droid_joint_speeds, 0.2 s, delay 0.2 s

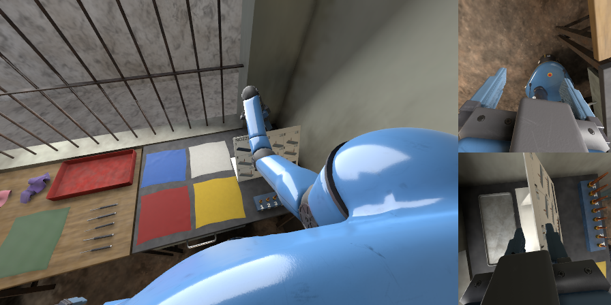R joints 17 41 72 -35 -115 66, 574 -483 1147, -24 -47 -85, -97 17 18, 38. L joints 73 0 108 0 -108 -28, 180 550 975, 0 0 -100, 71 -71 0, 94. Torso joints 836. Base. Head -25 54. Camera 97 -30 1752, 53 -24 -81, -41 -91 0

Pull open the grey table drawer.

[0.00, -0.32, 0.73, 0.29, 0.08, 0.19, 0.60, 0.00, 0.00, 0.00, 0.00, 0.00, 0.00, 0.00, 0.000, 0.000, 0.000, 0.00, 0.00, 0.00]
